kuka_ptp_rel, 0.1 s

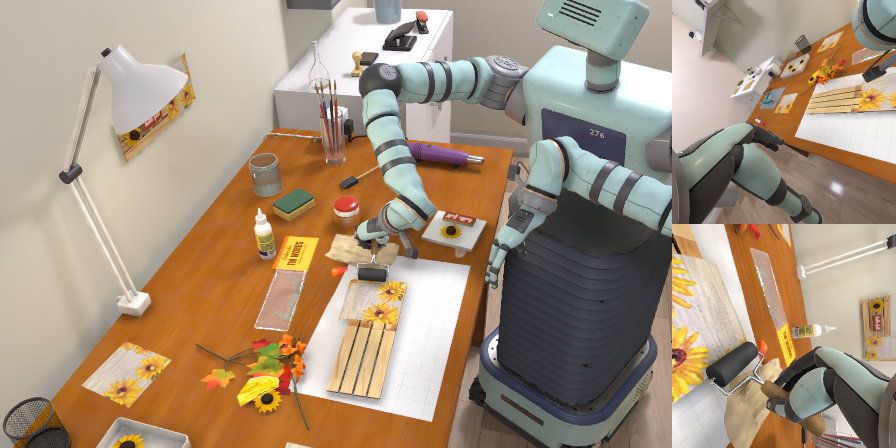R joints 115 51 -113 98 126 -121 154, 520 -254 74, -41 -27 -87, 57 -82 -2, 12, tips 12 27 104, 17 51 105, 3 52 105. L joints 101 55 -65 121 101 -113 123, 516 77 199, 0 0 -100, -100 0 0, 81, tips 13 10 103, 18 -89 104, 3 -89 105. Torso joints 143. Base. Camera 1267 521 959, -51 -61 -61, -72 69 -9

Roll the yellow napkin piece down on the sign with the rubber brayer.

R: PTP_REL {A1 -0.10, A2 0.09, A3 -0.05, A4 0.17, A5 -0.18, A6 0.12, A7 0.06}
R: GRIP(0.0)
